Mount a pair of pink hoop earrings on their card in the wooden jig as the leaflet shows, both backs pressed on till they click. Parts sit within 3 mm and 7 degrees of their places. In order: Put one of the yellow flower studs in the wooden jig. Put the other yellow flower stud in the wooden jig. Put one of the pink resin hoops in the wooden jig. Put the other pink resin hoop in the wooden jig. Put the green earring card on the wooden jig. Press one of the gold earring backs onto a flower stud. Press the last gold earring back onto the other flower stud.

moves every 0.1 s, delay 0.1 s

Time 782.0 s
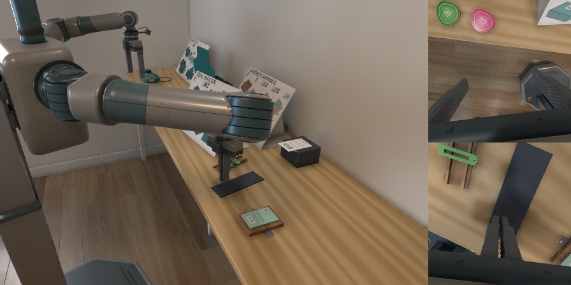C528 R507662481500600501570500429005e515567401 L397608638500600500561500421128e313552627

hold
hold
hold
hold
R506490492500504500500
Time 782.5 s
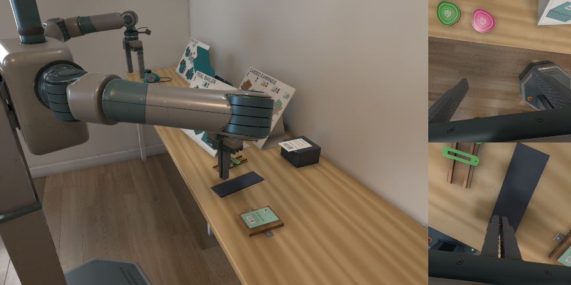C528 R506660481500600500570500429005e515565401 L397609638500600500561500421128e313552627

R513481483500509500500e495489483 Le503500500
R523474471500515500500e490486469
R530475461500519501500
R536482453499522501500
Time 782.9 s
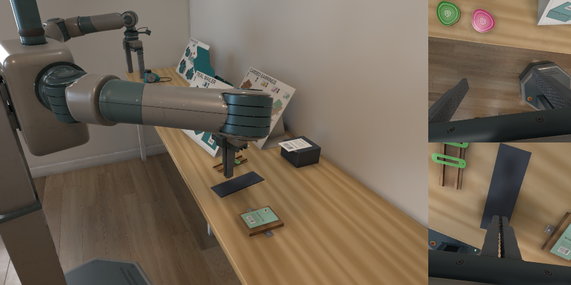C528 R511654476500600500562500422005e514563395 L397609638500600500561500421128e313552627

R540490449499523500500
R541496448499523500500
R542498447500523499500
R542500447500523499500
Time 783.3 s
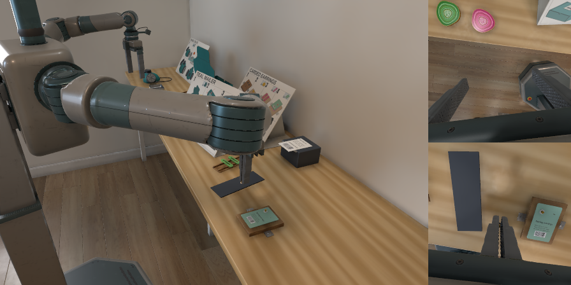C528 R525651460499600500540500409005e508562381 L397608638500600500561500421128e313552627

R542501447500523499500e483502472
R540508450499522500500e487502479 Le503504501
R536515454499521500500e490503484
R528520463499518499500e494505491
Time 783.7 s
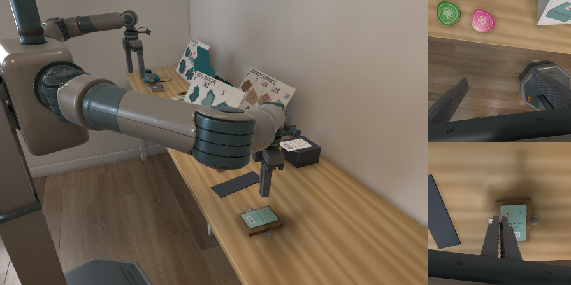C528 R538652443499600500516501401005e502563370 L397608638500600500561500421128e313552627

R521519473500514499500
R512514484500509499500
hold
hold
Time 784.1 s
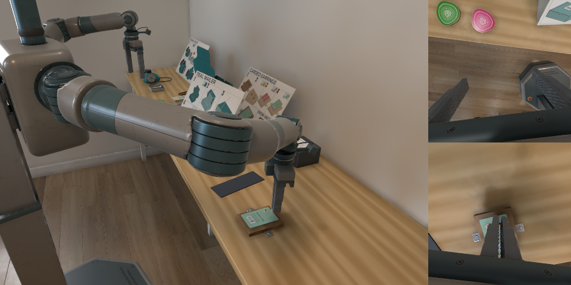C528 R545658435499600500500500400005e500564367 L397608638500600500561500421128e313552627

hold
hold
R497502498
R495506497
R494508496
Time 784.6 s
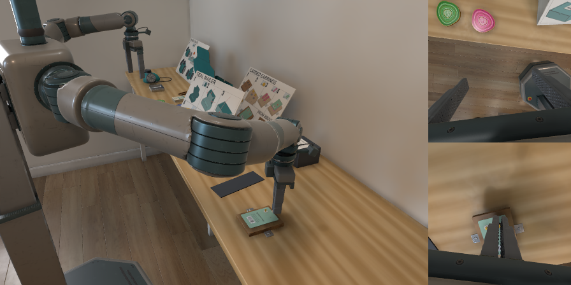C528 R545659434500600500500500400005e500565367 L397608638500600500561500421128e313552627

R494508496
hold
R497503499
hold
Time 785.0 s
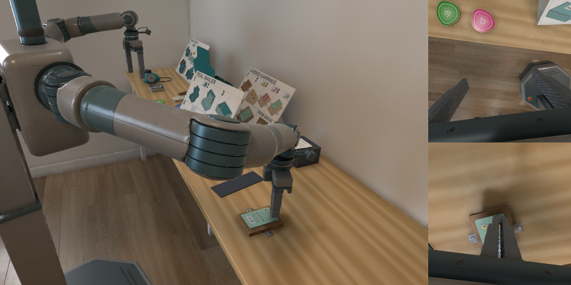C528 R544661433500600500500500400005e499565366 L397608638500600500561500421128e313552627

hold
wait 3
R499500499
R499501499
R499502499
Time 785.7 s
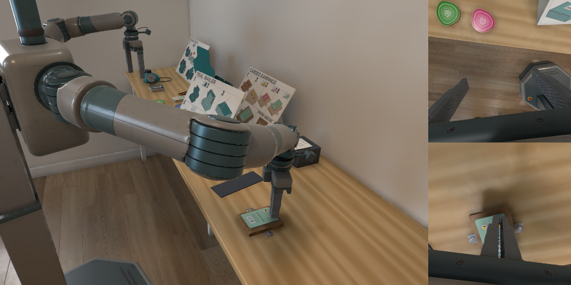C528 R544662433500600500500500400005e499566366 L397608638500600500561500421128e313552627

R499504499
R499505500
R499505500
hold
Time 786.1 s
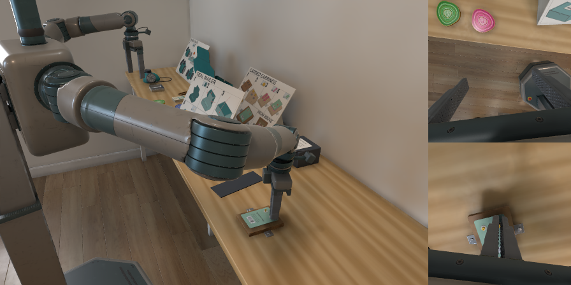C528 R544664433500600500500500400005e499566366 L397608638500600500561500421128e313552627

hold
hold
hold
R499502499
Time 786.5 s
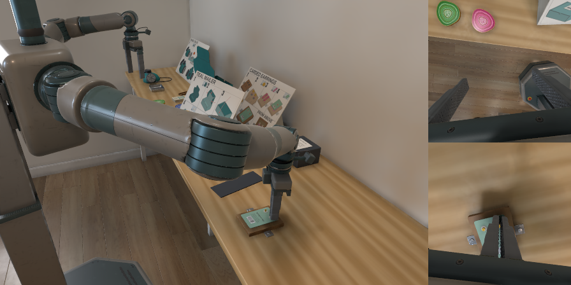C528 R544664433500600500500500400005e500566367 L397608638500600500561500421128e313552627

R499504499
R499506499
R499508499
hold
R499508499
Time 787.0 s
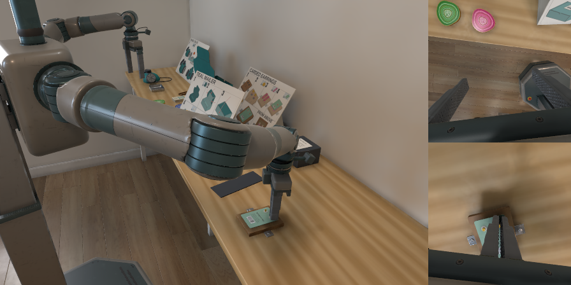C528 R544664433500600500500500400005e500566367 L397608638500600500561500421128e314552627

hold
hold
R499506499
R499506498500500499511
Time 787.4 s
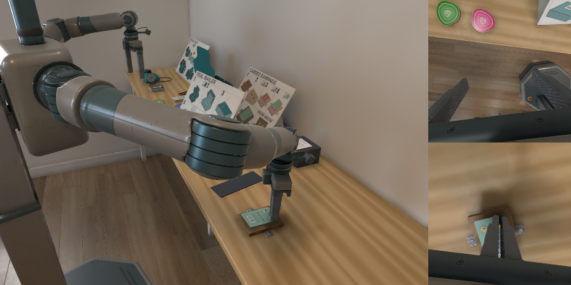C528 R544664433500600500500500400005e500566367 L397609638500600500561500421128e314552627

hold
hold
hold
R499504497
R498494497
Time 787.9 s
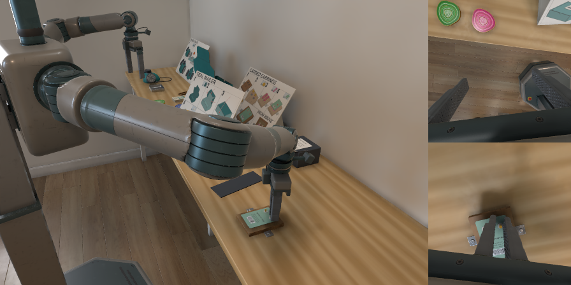C528 R544664434500600500500500400016e500566367 L397609638500600500561500421128e314552627

R497480496
R494462494
R490446492
R486438490
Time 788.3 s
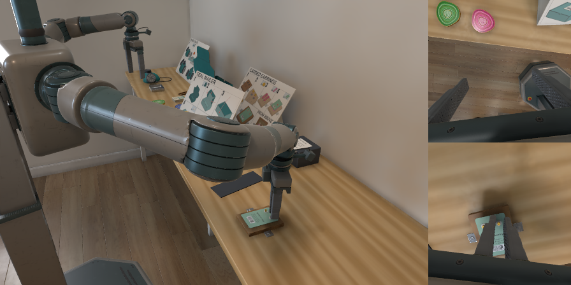C528 R543660433500600500500500400016e498565365 L398608638500600500561500421128e314553627

R485437490
R487446491
R490458493
R493475495
